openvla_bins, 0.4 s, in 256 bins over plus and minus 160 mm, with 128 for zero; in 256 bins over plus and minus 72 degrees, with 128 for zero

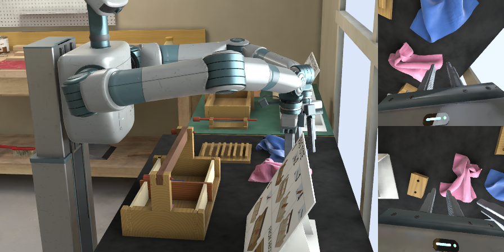R 318 112 1678, 4 94 34, 27 -33 90, 34. L 406 82 1832, 9 99 11, 90 -13 41, 37. Base. Camera 1559, -3 -95 -31

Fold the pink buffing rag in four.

129 139 132 128 128 128 69 128 129 128 128 128 128 74 128 128 128
